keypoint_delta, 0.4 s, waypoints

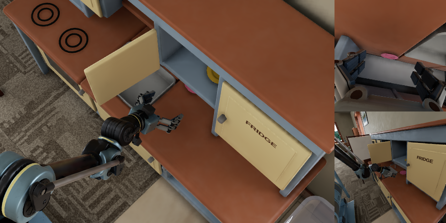R -53 1383 649, 55 60 58, -73 1 68, 120. Camera 1461, -3 91 42, 100 4 0

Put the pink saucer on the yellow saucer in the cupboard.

R604535624502492515493493505
